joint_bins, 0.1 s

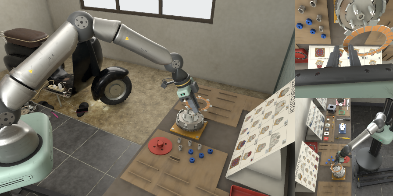R joints -25 54 -38 79 19 34 33, 737 -40 935, 36 -30 -88, 65 76 0, 21. Torso joints 542. Base. Camera 289 -691 1506, 28 78 -56, 94 -35 -3

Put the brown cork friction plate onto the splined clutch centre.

122 131 124 132 129 128 139 0 128 128 128 128
